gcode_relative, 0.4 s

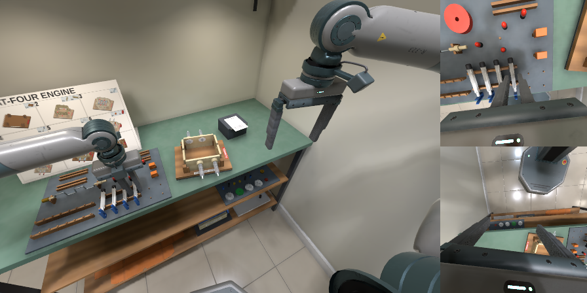R 431 -295 273, 0 0 -100, 0 100 0, 128. L 538 212 38, 0 0 -100, 21 -98 0, 23. Base. Head -13 43. Camera 136 -19 577, 71 -17 -69, -23 -97 0

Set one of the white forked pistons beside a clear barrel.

T2 G91 G1 X-0.3 Y0.0 Z-0.9 A0.0 B0.0 C0.0 S0.0
